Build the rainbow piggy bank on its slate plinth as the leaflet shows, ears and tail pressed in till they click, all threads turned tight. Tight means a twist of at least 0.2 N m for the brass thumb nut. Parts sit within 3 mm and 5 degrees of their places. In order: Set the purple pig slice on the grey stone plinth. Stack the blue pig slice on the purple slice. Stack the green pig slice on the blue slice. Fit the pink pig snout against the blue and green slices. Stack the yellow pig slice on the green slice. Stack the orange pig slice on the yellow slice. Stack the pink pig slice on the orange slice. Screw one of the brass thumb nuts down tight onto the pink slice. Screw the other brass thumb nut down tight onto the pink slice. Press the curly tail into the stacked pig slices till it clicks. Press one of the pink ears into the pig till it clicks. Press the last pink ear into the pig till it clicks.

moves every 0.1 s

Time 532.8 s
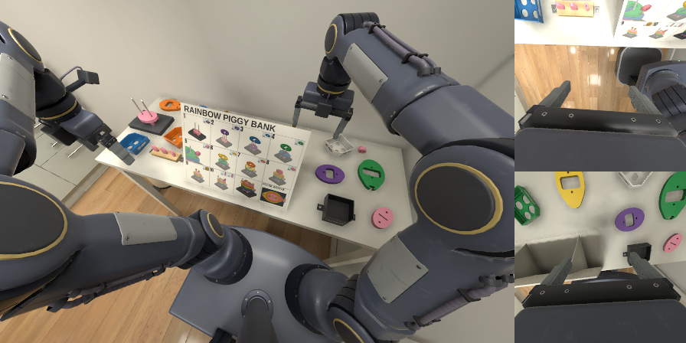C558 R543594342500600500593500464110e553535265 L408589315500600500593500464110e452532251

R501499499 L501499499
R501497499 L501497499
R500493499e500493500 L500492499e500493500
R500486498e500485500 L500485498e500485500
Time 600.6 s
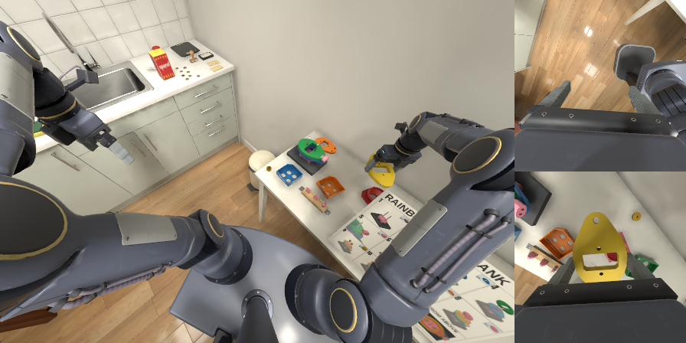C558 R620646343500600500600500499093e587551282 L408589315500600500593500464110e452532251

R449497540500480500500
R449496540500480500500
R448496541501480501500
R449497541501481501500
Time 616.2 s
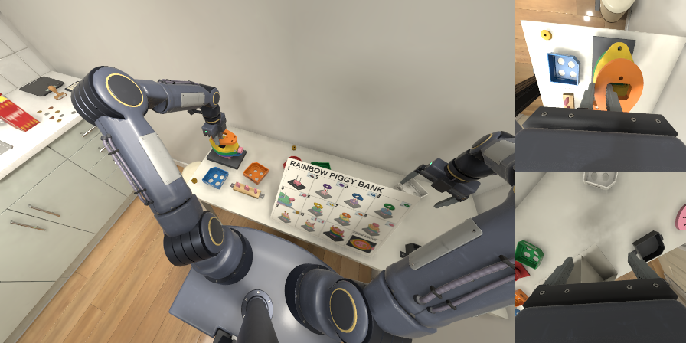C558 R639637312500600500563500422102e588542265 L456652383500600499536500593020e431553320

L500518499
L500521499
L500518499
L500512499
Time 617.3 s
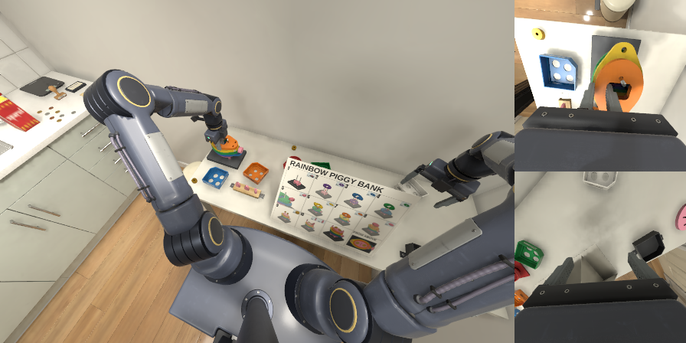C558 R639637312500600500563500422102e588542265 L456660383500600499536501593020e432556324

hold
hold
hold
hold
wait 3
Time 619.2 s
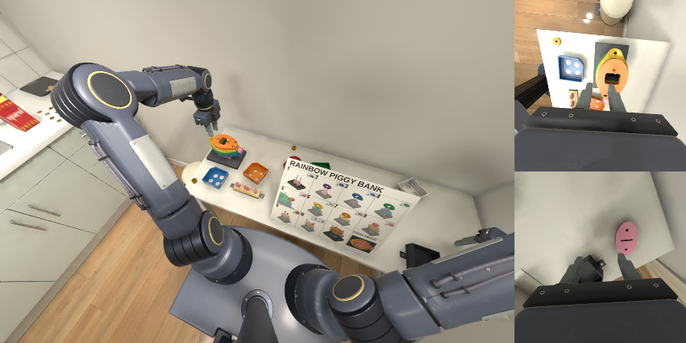C558 R684666270499600500563500422064e619564260 L453637383500600500536500593029e431548314

R536523463
R530519469
R516510483
R506503494
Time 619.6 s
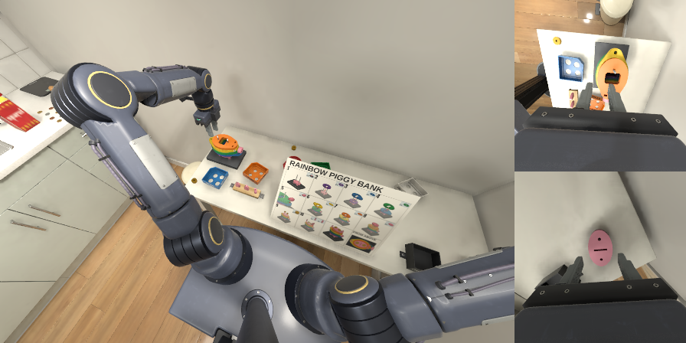C558 R696674257499600500563501422064e628576255 L452637383500600500536500593029e430548314

hold
hold
hold
hold
R499498499 L499500500
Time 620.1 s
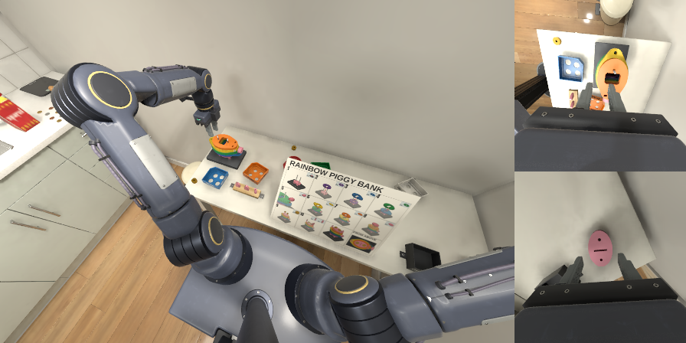C558 R697674257500600500563500422064e629576255 L453637383500600500536500593029e431548314

L498500500
R499498499
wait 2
R499499499
R499505499
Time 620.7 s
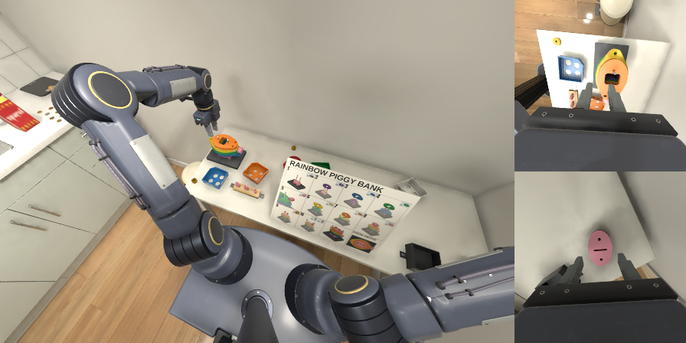C558 R697674257500600500563500422064e629576255 L452637383500600500536500593029e431549314

R499516499
R499524499
R499525499
R499522499
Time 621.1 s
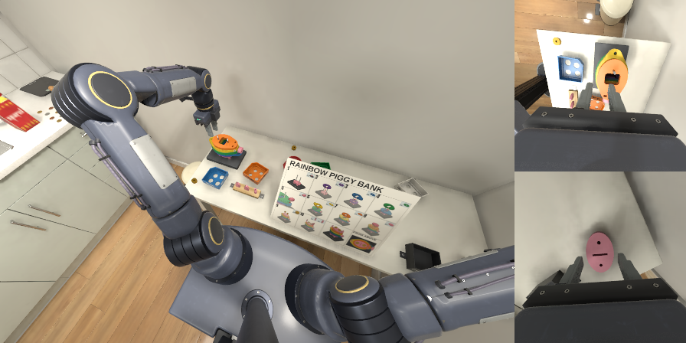C558 R696682257500600500563500422064e631581255 L452637383500600500536500593029e431549314

R499520500 L499500499
R499514499
R499507499
hold
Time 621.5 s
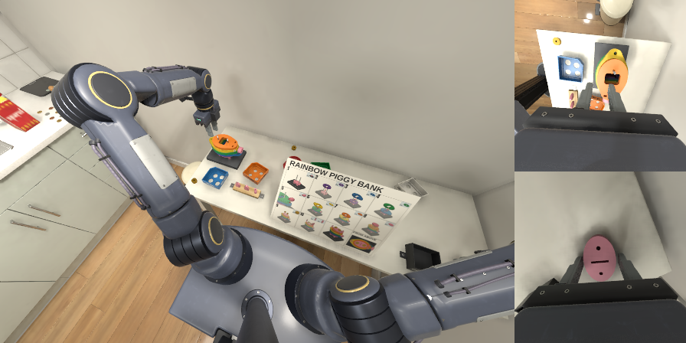C558 R696689257500600500563500422064e632585255 L452637383500600500536500593029e431549314

hold
R499499500500500500460
R499499500500500500460
R499499499500500500460
R499499499500500500460
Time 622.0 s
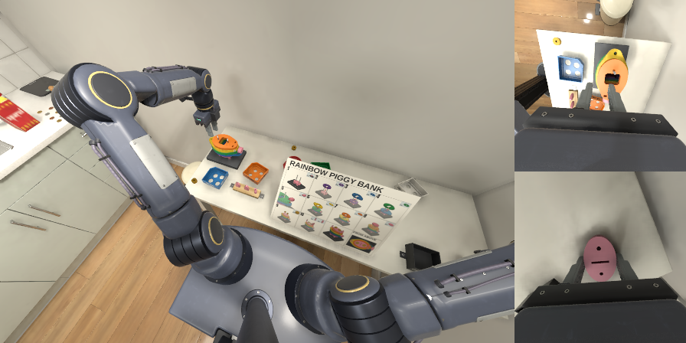C558 R696689257500600500563500422056e632585255 L452637383500600500536500593029e431549314

R499499499500500500490
R499499499500500500490
R499499499500500500490
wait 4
R499479500e495489503
R498459501500499500500e489476503
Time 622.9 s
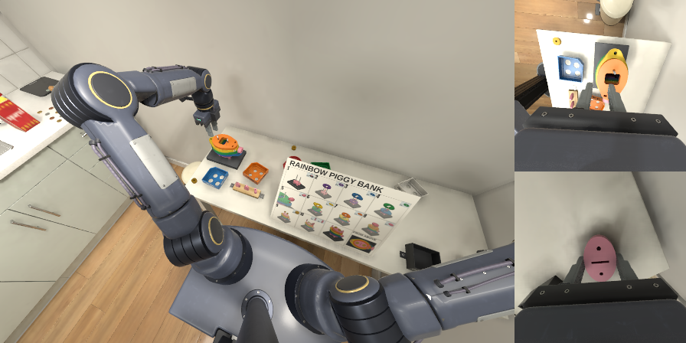C558 R696684257500600500563500422056e631583256 L452637383500600500536500593029e430549314

R494444506500497499500
R486444512500494500500
R474454527500489500500
R463472539500484500500
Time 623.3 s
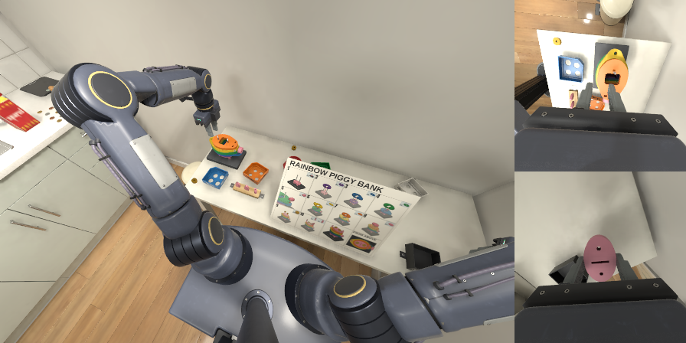C558 R689664265500600500572500431056e623567257 L452637383500600500536500593029e431549314

R457485545500481500500
R455489546500481501500
R454490547500480501500
R455490547500480500500
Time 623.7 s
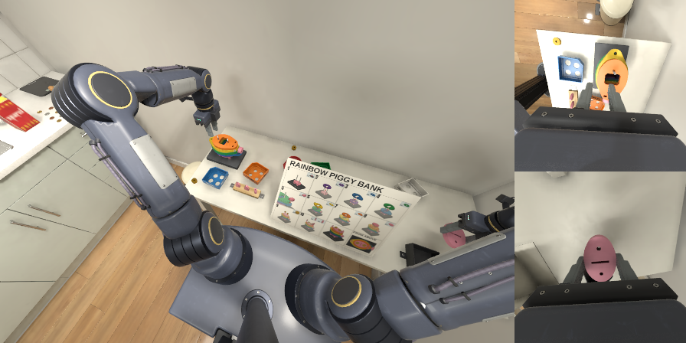C558 R670659285500600500589500454056e612556261 L452637383500600500536500593029e431549314

R455491546500480500500
R454491548500480500500
R455490547500481500500
R455490547500480500500
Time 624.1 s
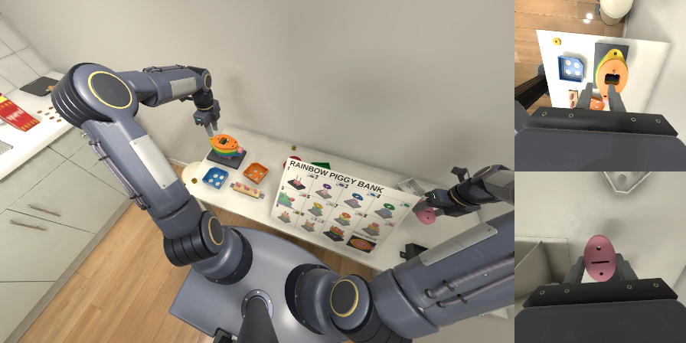C558 R651656305501600500598499481056e603550265 L452637383500600500536500593029e431549314

R454491547500480501500e481496517
R455491547500480501500
R455491547500481500500
R456490547500481500500
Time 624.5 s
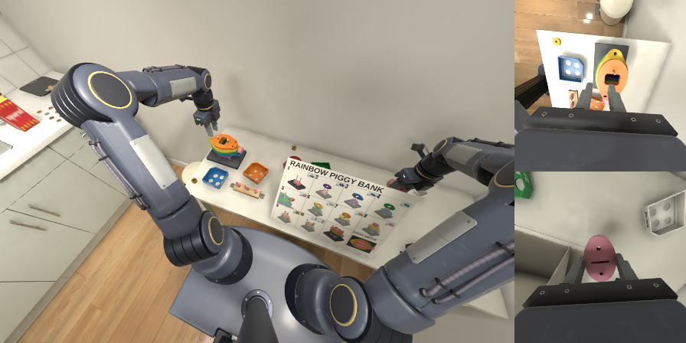C558 R632652325500600500600500510056e595549271 L452637383500600500536500593029e431548314

R456491546500480500500
R456491546501480500500
R455491547501480500500
R454490548500480500500
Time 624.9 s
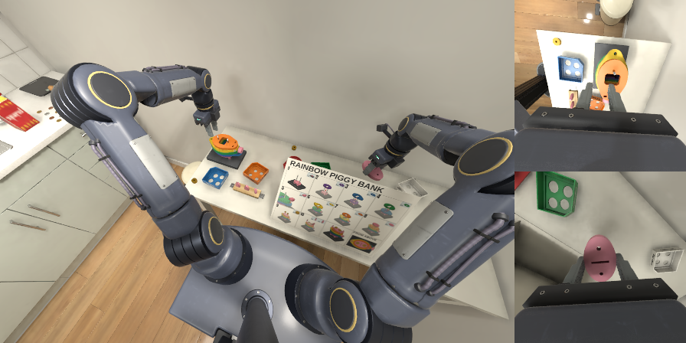C558 R614648345500600500592500538056e589551279 L452637383500600500536500593029e431548314

R456491546500481500500
R457491545500481501500
R459492542501482501500
R465493536501485500500
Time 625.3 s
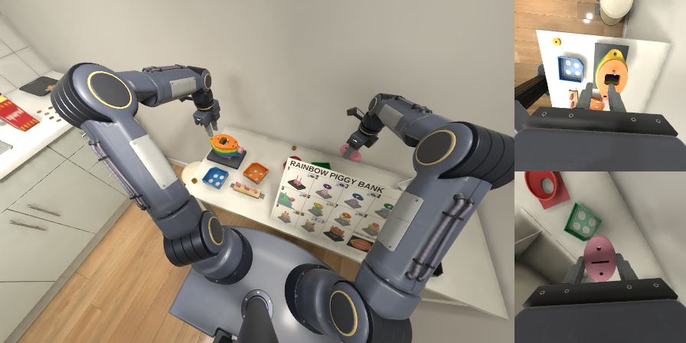C558 R596645363500600500579500561056e582557290 L452637383500600500536500593029e431548313

R479495521501491500500
hold
R501499499
R501499498500500500500
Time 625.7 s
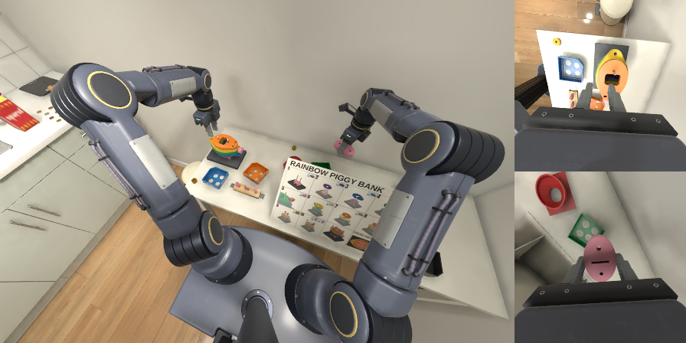C558 R592644367500600500576500565056e580559293 L452637383500600500536500593029e431548313

hold
hold
B499505508
B498515521
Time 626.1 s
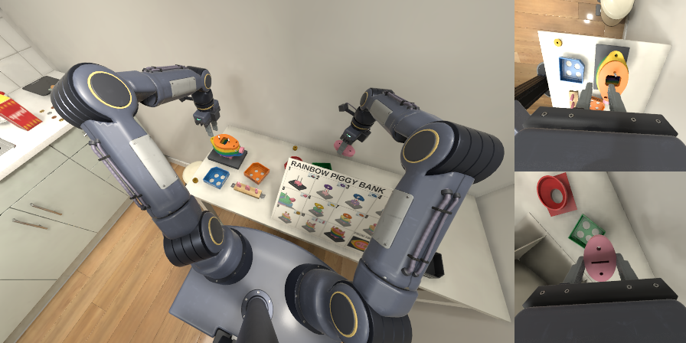C558 R592644367500600500576500565056e579559294 L452637383500600500536500593029e430548314

B497526537
B496535550
R497499500 B494542561
B492547568
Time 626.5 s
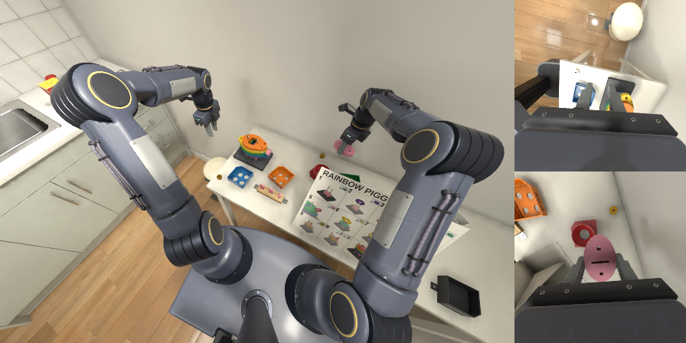C558 R592644367500600500576500565056e583559290 L452637383500600500536500593029e435548314

B491551574
B492550574
B492549572
B493545565
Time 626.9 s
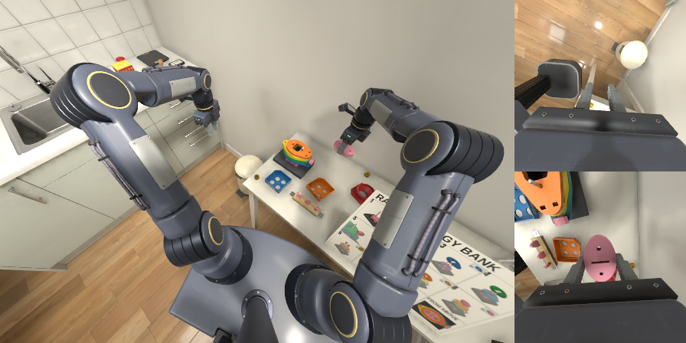C558 R592644366500600500576500565056e584559290 L452637383500600500536500593029e435548314

B495537554
B496528541
B497519528
B499509513
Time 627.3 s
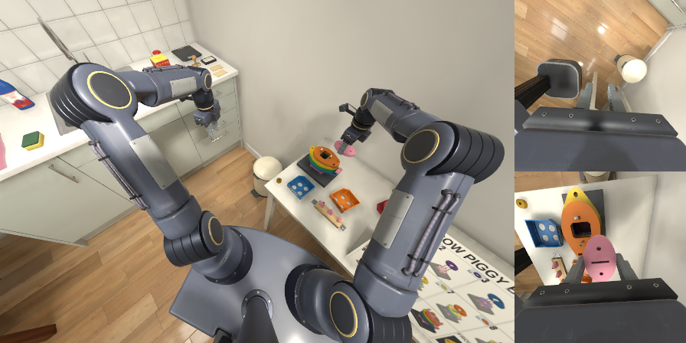C558 R593644366500600500576500565056e581559293 L453637383500600500536500593029e432548313

hold
hold
hold
hold
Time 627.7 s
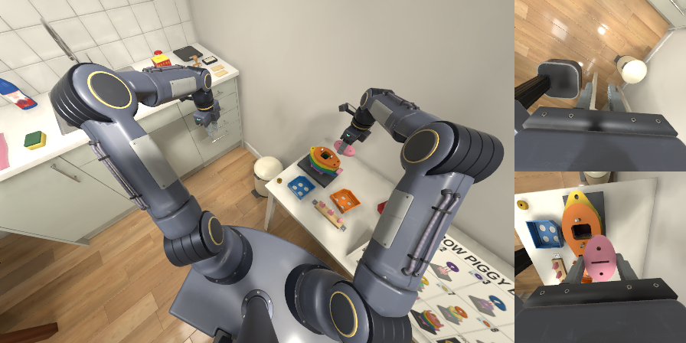C558 R592644367500600500576500565056e580559294 L452637383500600500536500593029e431548313

R488500503 L500499499
R478502507
R468503511 L501499499
R466503512
